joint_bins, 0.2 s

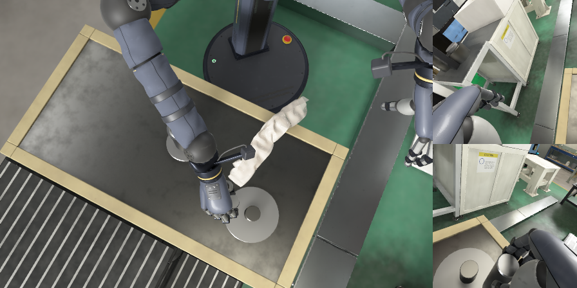R joints -50 129 23 89 98 -19 54, 638 -377 183, 10 29 -95, 96 -27 2, 28, tips 15 26 124, 21 69 126, 4 70 125, -13 63 122, -28 66 109. L joints 95 -12 -35 56 25 -110 38, 629 -50 454, 0 0 -100, -100 0 0, 96, tips 15 12 123, 21 -106 124, 4 -106 125, -13 -107 122, -28 -104 102. Torso joints 630. Camera 687 -443 1093, -22 8 -97, 31 95 1

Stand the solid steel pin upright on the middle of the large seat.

113 149 134 117 126 134 145 36 128 128 128 128 128 128 128 128 128 128 128 128 128 128 128 128 128 128 129 128 127 128 255 128 128 128 128 128 128 128 128 128 128 128 128 128 128 128 128
